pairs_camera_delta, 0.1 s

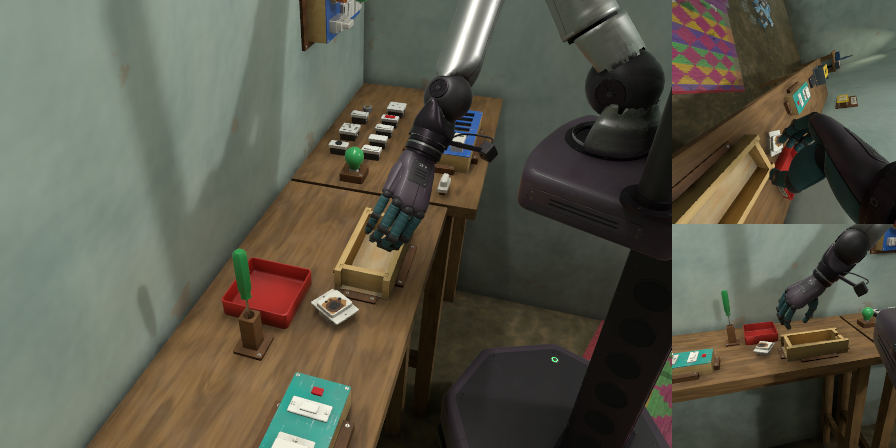R 89 14 917, -44 66 61, -11 63 -77, 42, tips 15 18 124, 21 75 125, 4 75 125, -12 76 122, -28 78 109. Camera 682, -2 -80 -60

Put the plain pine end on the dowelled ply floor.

position x=+31 y=-27 z=-5 rotation rx=+0.8 ry=-5.6 rz=+6.6 thumb thumb_x=+0 thumb_y=+0 thumb_z=+0 index index_x=+0 index_y=+0 index_z=+0 middle middle_x=+0 middle_y=+0 middle_z=+0 ring ring_x=+0 ring_y=+0 ring_z=+0 little little_x=+0 little_y=+0 little_z=+0
